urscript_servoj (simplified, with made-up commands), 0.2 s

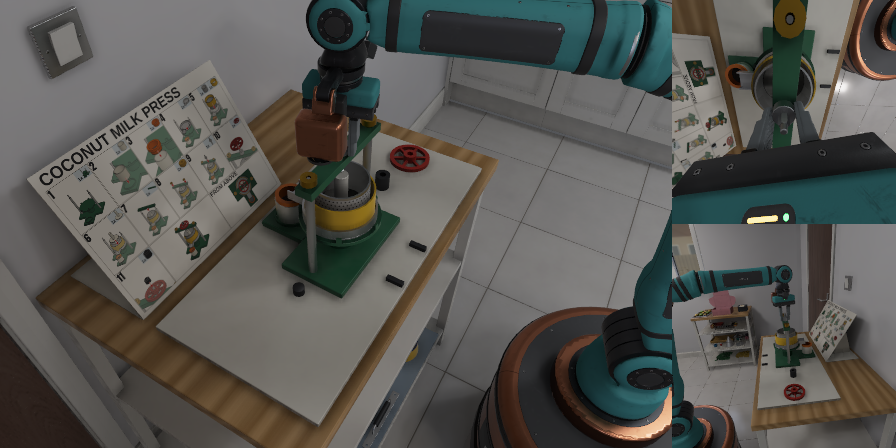R joints -28 4 85 0 90 -86, 624 295 255, 0 1 -100, -91 -41 0, 29. Camera 183 838 792, 44 -53 -72, -77 -64 0
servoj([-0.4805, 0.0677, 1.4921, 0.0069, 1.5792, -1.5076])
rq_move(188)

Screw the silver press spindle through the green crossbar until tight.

servoj([-0.4798, 0.0675, 1.4932, 0.0053, 1.5752, -0.8542])
rq_move(255)
